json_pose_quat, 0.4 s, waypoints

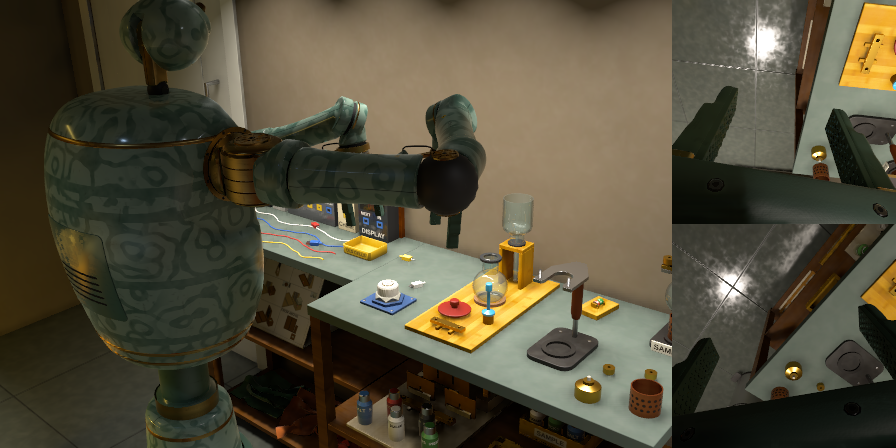R 369 -365 380, -6 4 -100, 62 78 0, 110. L 413 -128 341, -3 -20 -98, 99 -12 0, 70. Base. Camera -714 -1164 929, 66 66 -37, 69 -72 -5
{"right": {"position": [0.369, -0.365, 0.380], "rotation": [0.034, -0.329, -0.944, -0.010], "gripper": 0.110}, "left": {"position": [0.413, -0.128, 0.341], "rotation": [0.067, 0.743, 0.661, -0.077], "gripper": 0.070}, "base": [0.000, 0.000, 0.000]}

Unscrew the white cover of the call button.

{"right": {"position": [0.369, -0.365, 0.286]}, "left": {"position": [0.414, -0.127, 0.247]}}
